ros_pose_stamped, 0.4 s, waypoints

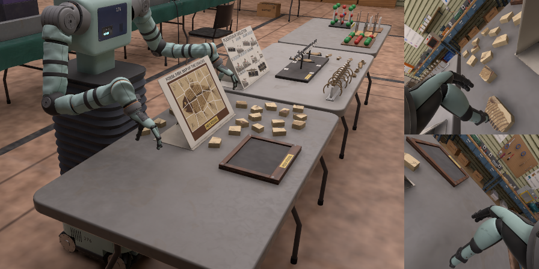R 451 -299 106, 0 0 -100, 100 -9 0, 81, tips 13 -10 103, 18 89 104, 3 90 105. L 416 440 79, 1 1 -100, -95 -31 -1, 61, tips 13 -3 105, 18 -76 105, 4 -76 105. Base. Camera 1210 -1375 771, -41 80 -44, 89 46 2
right_pose: {position: {x: 0.4511, y: -0.2995, z: 0.1061}, orientation: {x: 0.737, y: 0.676, z: 0.001, w: 0.000}}
right_gripper: {position: 0.0806}
right_thumb: {thumb_x: 0.0126, thumb_y: -0.0104, thumb_z: 0.1033}
right_index: {index_x: 0.0178, index_y: 0.0890, index_z: 0.1043}
right_middle: {middle_x: 0.0034, middle_y: 0.0896, middle_z: 0.1053}
left_pose: {position: {x: 0.4158, y: 0.4398, z: 0.0788}, orientation: {x: -0.810, y: 0.587, z: -0.003, w: 0.006}}
left_gripper: {position: 0.0606}
left_thumb: {thumb_x: 0.0126, thumb_y: -0.0026, thumb_z: 0.1046}
left_index: {index_x: 0.0176, index_y: -0.0758, index_z: 0.1054}
left_middle: {middle_x: 0.0036, middle_y: -0.0759, middle_z: 0.1051}
base: {forward: 0.0000, left: 0.0000, turn_left: 0.000}

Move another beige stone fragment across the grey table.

right_pose: {position: {x: 0.4508, y: -0.2995, z: 0.1063}, orientation: {x: 0.737, y: 0.676, z: 0.001, w: 0.000}}
right_thumb: {thumb_x: 0.0126, thumb_y: -0.0103, thumb_z: 0.1033}
left_pose: {position: {x: 0.3006, y: 0.4760, z: 0.0654}, orientation: {x: -0.922, y: 0.388, z: 0.000, w: 0.001}}
left_gripper: {position: 0.0605}
left_thumb: {thumb_x: 0.0126, thumb_y: -0.0022, thumb_z: 0.1046}
left_index: {index_x: 0.0176, index_y: -0.0759, index_z: 0.1054}
left_middle: {middle_x: 0.0036, middle_y: -0.0758, middle_z: 0.1057}
base: {forward: -0.0001, left: 0.0001, turn_left: 0.000}
